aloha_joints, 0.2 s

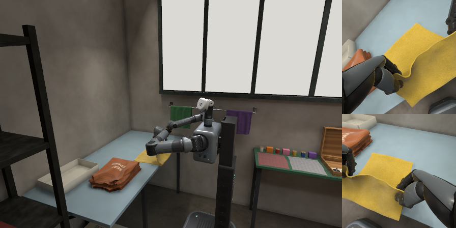R joints 47 86 -55 119 92 -51 53, 527 -215 894, -34 44 -83, 94 6 -35, 0, tips 17 43 121, 24 57 124, 6 57 124, -13 53 121. L joints 74 38 -73 108 64 -90 86, 520 -20 897, -34 4 -94, -94 -5 34, 0, tips 17 -42 122, 24 -56 124, 6 -57 124, -13 -52 121. Torso joints 598. Base. Camera -242 1374 1680, 39 -89 -26, -92 -40 -1
[1.294, 0.671, -1.270, 1.893, 1.111, -1.565, 1.496, 0.00, 0.017, -0.042, 0.122, 0.024, -0.056, 0.124, 0.006, -0.057, 0.124, -0.013, -0.052, 0.121, 0.823, 1.494, -0.960, 2.078, 1.597, -0.892, 0.918, 0.00, 0.017, 0.043, 0.121, 0.024, 0.057, 0.124, 0.006, 0.057, 0.124, -0.013, 0.053, 0.121, 0.598, 0.000, 0.000, 0.000]

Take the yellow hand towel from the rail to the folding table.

[1.265, 0.638, -1.263, 1.806, 1.120, -1.542, 1.436, 0.00, 0.019, -0.055, 0.116, 0.023, -0.047, 0.120, 0.006, -0.053, 0.123, -0.013, -0.052, 0.121, 0.845, 1.411, -0.984, 1.988, 1.595, -0.945, 0.899, 0.00, 0.019, 0.056, 0.116, 0.023, 0.046, 0.120, 0.006, 0.053, 0.123, -0.013, 0.053, 0.121, 0.597, 0.000, 0.000, 0.000]
